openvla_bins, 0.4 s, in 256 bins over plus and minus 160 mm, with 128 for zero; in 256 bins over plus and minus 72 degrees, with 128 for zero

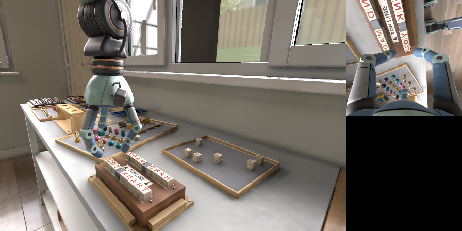R -134 65 396, -4 98 21, -100 -3 -1, 99, tips 0 -28 147, 28 16 147, -97 56 127. Base. Camera 1003, 2 -97 -25

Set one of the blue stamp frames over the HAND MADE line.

146 115 156 127 183 141 178 128 128 128 128 128 128 128 128 128 128 128 128
